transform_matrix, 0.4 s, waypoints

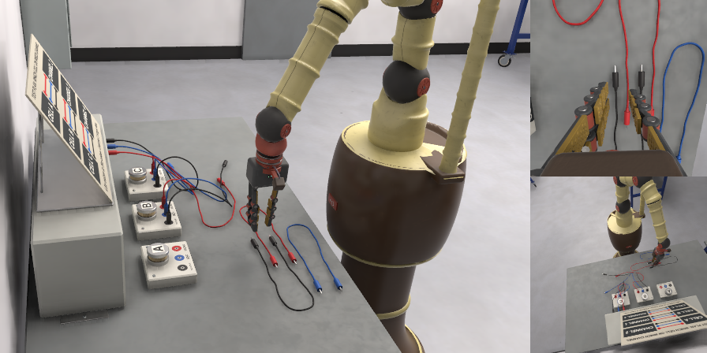R 485 171 911, 0 -9 -100, -100 -6 0, 30. Base. Camera 922 1387 1736, -30 -83 -48, -95 30 8
matrix: 0.062 -0.998 0.001 0.485 -0.994 -0.062 -0.093 0.171 0.093 0.004 -0.996 0.911; gripper: 0.030
base: 0.000 0.000 0.000

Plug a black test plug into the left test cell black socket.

matrix: 0.059 -0.998 0.007 0.483 -0.994 -0.060 -0.090 0.172 0.090 -0.002 -0.996 0.862
